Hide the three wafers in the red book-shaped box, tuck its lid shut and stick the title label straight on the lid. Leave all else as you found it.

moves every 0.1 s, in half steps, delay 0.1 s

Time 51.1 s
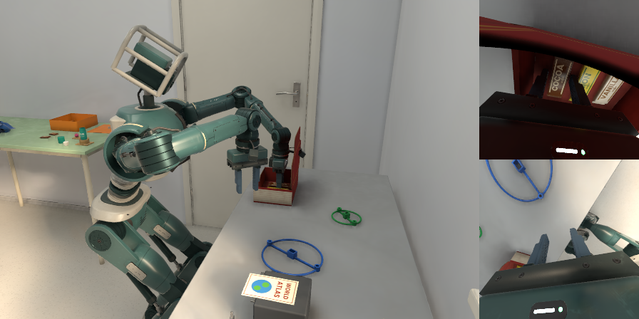C520 R504609493500600500408500461042e452561438 L540650587500600500474500404042e502566645

R500470500e500470500 L500470500e500470500
R500456500e500458500 L500456500e500456500
R500448500e500454500 L500448500e499452502
R500446500e500452500 L500444500e499450502
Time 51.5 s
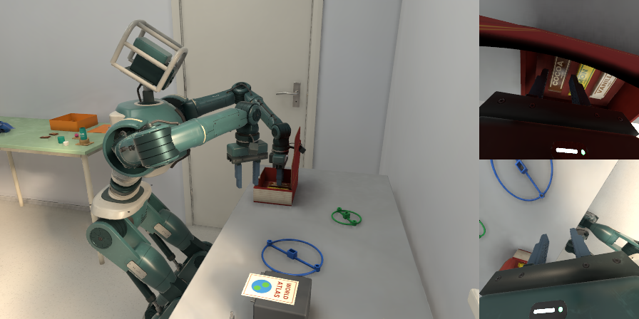C520 R504601493500600500408500461042e452553438 L540641586500600500474500404042e502558645

R500448500e500450500 L500448500e499452502
R500452500e500452500 L499452502e500452500
R500454500e500454500 L500456500e500454500
R500456500e500456500 L500456500e500456500
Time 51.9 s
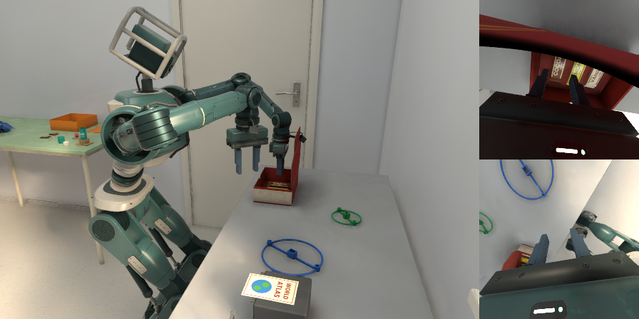C520 R504591493500600500408500461042e452543438 L540632587500600500474500404042e502548645

R500458500e500456500 L500458500e500458500
R500460500e500456500 L500458500e500456500
R500464500e500458500 L500464500e501458498
R500478500e501468498 L500478500e502470497
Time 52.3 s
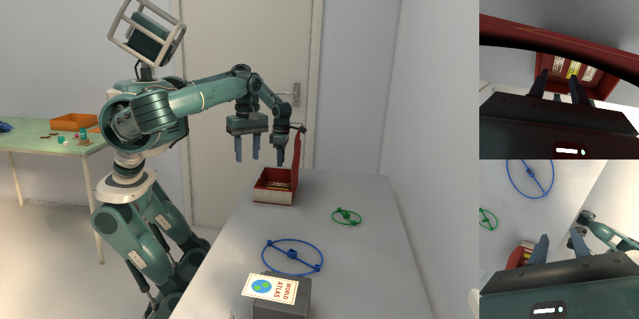C520 R504582493500600500408501461042e452534438 L540623586500600500474500404042e502539645

R500492500
hold
R500500500
hold
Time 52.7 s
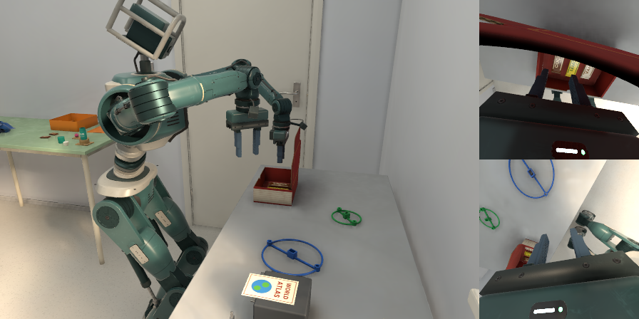C520 R504581493500600500408500461042e452532438 L540621587500600500474500404042e502538645

hold
R518506520503508499491 L495466507492520497492
R539512542506520502500 L493432514486544493500
R559520565509530501500 L490406525477568487500
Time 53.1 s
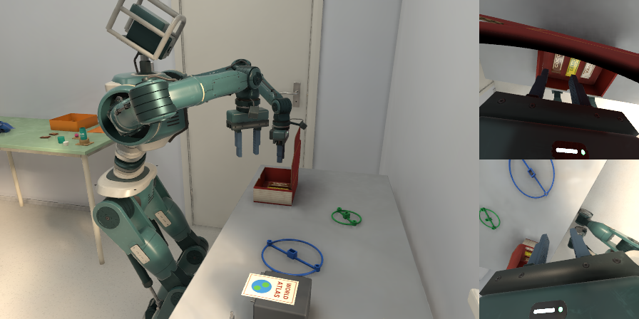C520 R508582497500600502406501467033e456531441 L539614588502600495460496409034e499536651

R572524579511536502500 L486404534474580485500e443492590
R581528587512540501500 L494422559471584485500e435508594
R583528591512540501500 L508454576473584486500e439532585
R584528589512540501500 L542482570473586486500e473564550
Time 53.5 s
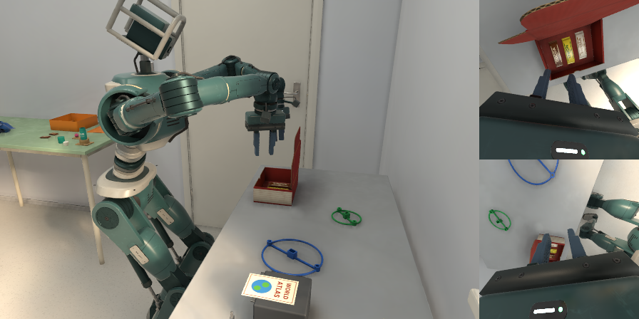C520 R524587514500599510400501493033e472532454 L538599598503596473416488447034e487538669

R582526586512538501500 L574494551473586483500e512582508
R573524574512534501500 L589500537476580486500e535568473
R561520564510530500500 L587500529477570487500e552538446
R550516551508524498500 L579498523482558488500
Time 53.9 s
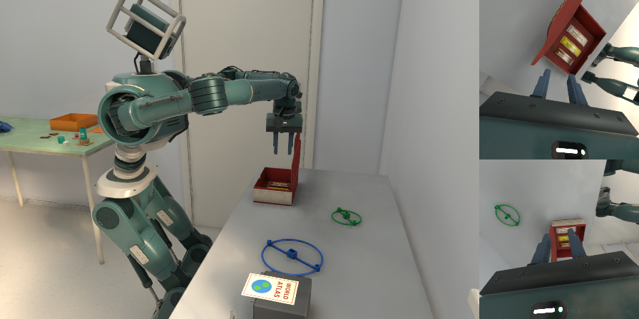C520 R538592531502598518402499518033e483534468 L555598608492590456400492503034e492550666

R537510538506518499500 L561498518485544490500
R523506523504512498500 L539500510492530494500
L519500504498514496500
R502500501
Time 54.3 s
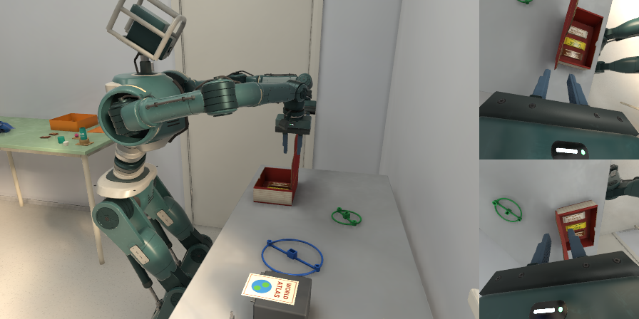C520 R544594536504598520404499527033e486536473 L564598610485587452403498526034e499552656

hold
L500500500500500500500
hold
hold
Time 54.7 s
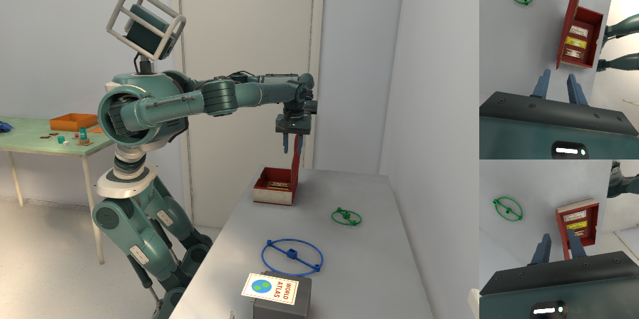C520 R544594536505598520404499527033e486536473 L564598610485587452403498526034e499552656

R503528507499498502496 L498520492500500500496
R505554513 L495542482
R504566515501500503496 L496554478500502500496
R505554511 L496550478498502499496
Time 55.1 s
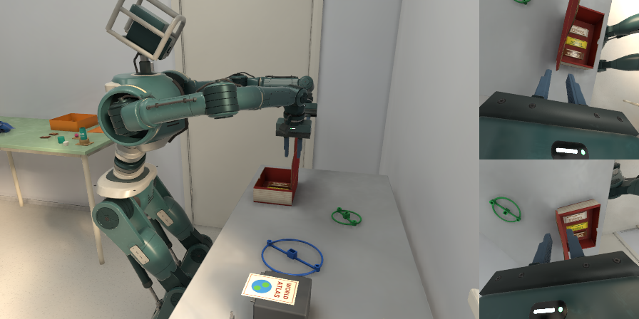C520 R545603538503598520404498526025e488541475 L563605608485587452404498527029e499556655

R501534506500500500496 L494542477
Re501498503 L494536481500500500496
R499500502501500498496 L496520488
L498508496501500498496
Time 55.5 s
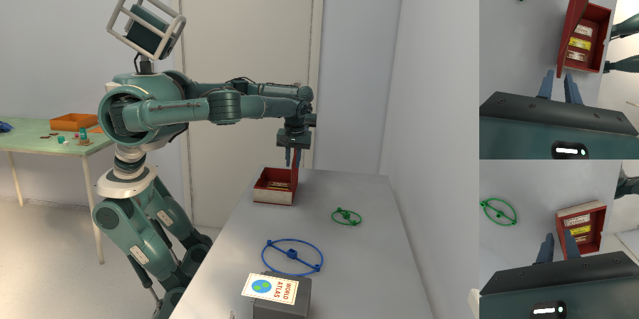C520 R545607539503598520404498526018e489542476 L562612604485586452404498527022e500559655

R501500498500500500496
L500498500500500500496
R500500500500500500496
L500500500500500500496
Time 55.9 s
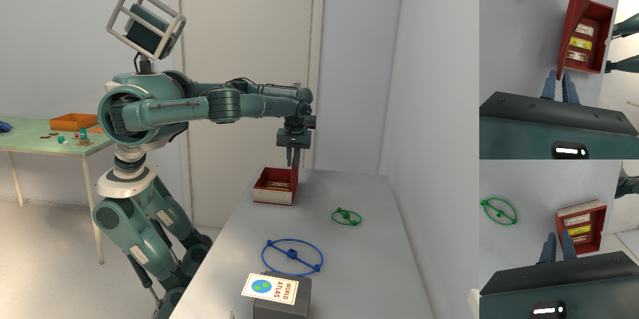C520 R545607539504598521404498526009e489542476 L562612604485587452404499527014e499559655

R500500500500500500497
R500500500 L500500500500500500497
R500500500500500500497
L500500500500500500497
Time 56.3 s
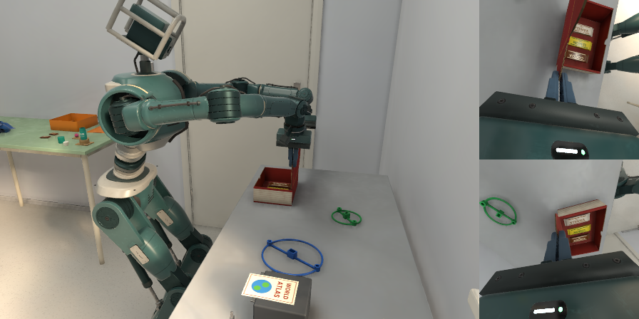C520 R545607539504598521404498527001e489542476 L562612604485587452404499527002e499559655

hold
hold
L500500500500500500506
L500500500500500500490
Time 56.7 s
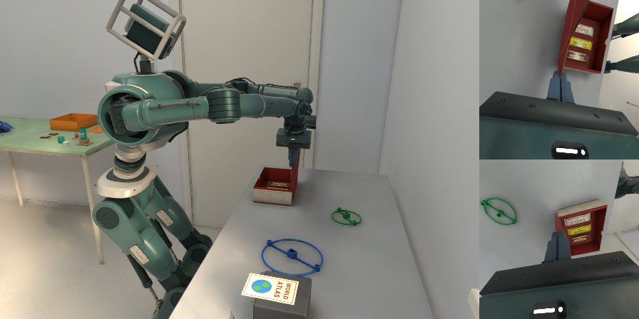C520 R545607539504598521404498527001e489542476 L562612604485587452404498527001e499559655

hold
hold
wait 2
R496500502499512502500 L494500501500486500500
R493500503499528502500 L492500502500472500500e474490541
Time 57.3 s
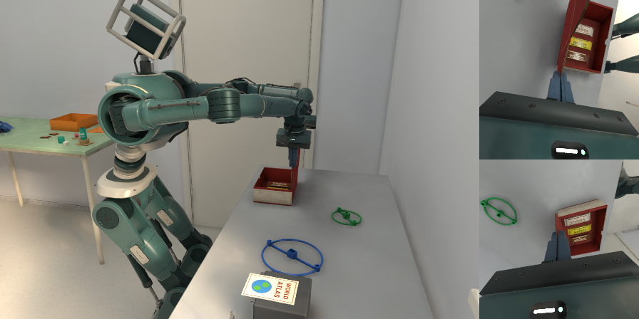C520 R545607539504598520404498529001e489541476 L562612604487587452403498524001e499559656

R488500506499544502500 L484500501500456500500
R487500508499556502500 L480498501500442500500
R486500510499566502500 L477498499501432498500
R485500514498572499500 L476500496501428498500
